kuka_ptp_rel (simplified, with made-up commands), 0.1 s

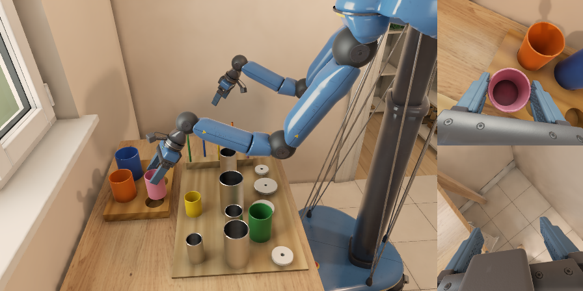R joints 0 21 93 0 -85 8, 660 -215 884, 49 0 -87, -12 -99 -6, 94. L joints 16 23 89 -14 -76 -159, 656 438 899, 49 39 -78, 62 -78 0, 65. Torso joints 644. Base. Camera 95 1162 1587, 33 -77 -55, -93 -36 -5

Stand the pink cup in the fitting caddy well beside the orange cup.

L: PTP_REL {A1 0.43, A2 0.58, A3 -1.23, A4 0.00, A5 0.56, A6 0.09}
L: GRIP(55.1)
